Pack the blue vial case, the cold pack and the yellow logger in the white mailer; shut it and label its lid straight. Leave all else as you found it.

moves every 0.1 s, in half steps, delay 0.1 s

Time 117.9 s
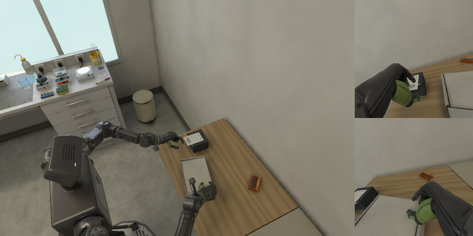C545 R521778403491567573599500513016t515525624i515568625m507544574r490540566l479539560e473757293 L489772470560580502432553450017t515476624i515431625m506457574r490460566l479461559e371752485

L518508552534506503500
L518508550534506503500
L515506545531504502500
L511506536525504500500
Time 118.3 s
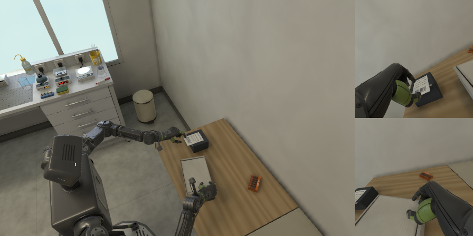C545 R521778403491567573599500513016t515525624i515568625m507544574r490540566l479539560e473757293 L493774481559578519429562467017t515476624i515431625m506457574r490460566l479461559e373751486

L505502520515502500500
L501498504
hold
hold
hold
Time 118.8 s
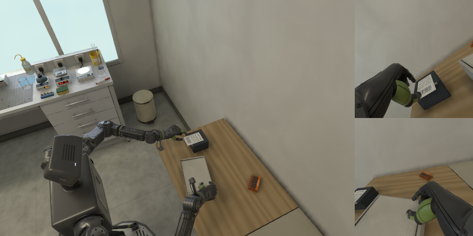C545 R521778403491567573599500513016t515525624i515568625m507544574r490540566l479539560e473757293 L494775484560577524429564472017t515476624i515431625m506457574r490460566l479461559e373751486

hold
hold
L499496498
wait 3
L503512495
L509526490
L510534492e515516489
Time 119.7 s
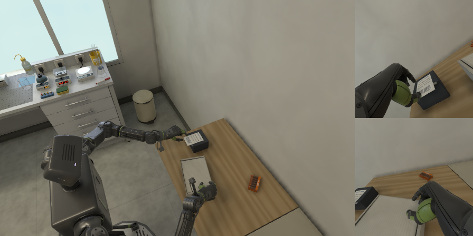C545 R521778403491567573599500513016t515525624i515568625m507544574r490540566l479539560e473757293 L494776484560577524429564472017t515476624i515431625m506457574r490460566l479461559e373751485

L511532499
L514522503
L517512506
L520502509
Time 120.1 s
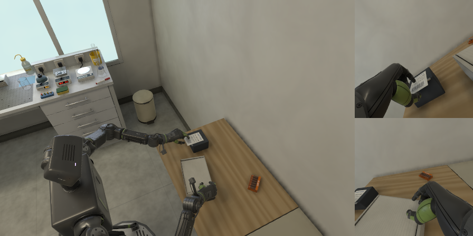C545 R521778403491567573599500513016t515525624i515568625m507544574r490540566l479539560e473757293 L498783484560577524429564471017t515476624i515431625m506457574r490460566l479461559e376755483

L519498507t500495500i500504500
hold
Li500504500
L495494497t500496500i500504500
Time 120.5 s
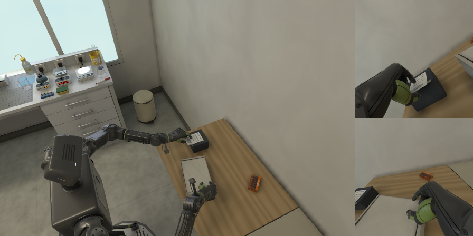C545 R521778403491567573599500513016t515525624i515568625m507544574r490540566l479539560e473757293 L501783485560577523429564472011t515472624i515434625m506457574r490460566l479461559e379755482

L495494497i500504500
L495494497t500497500i501504500
L495496497t500497500i501505500
L494496499t500497500
